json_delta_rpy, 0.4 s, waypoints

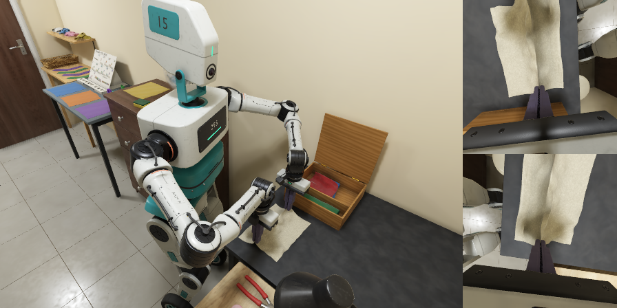R 365 -95 50, -1 0 -100, 96 -29 -1, 2. L 430 117 49, 0 0 -100, -96 29 0, 2. Base. Camera 546 -701 883, -35 74 -58, 90 43 0

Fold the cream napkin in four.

{"right": {"position": {"x": -6.9, "y": 3.3, "z": 53.3}, "rotation": {"roll": -0.1, "pitch": 0.1, "yaw": 0.0}, "grip": 0.00}, "left": {"position": {"x": -6.7, "y": 2.8, "z": 53.0}, "rotation": {"roll": 0.1, "pitch": 0.4, "yaw": 0.0}, "grip": 0.00}}
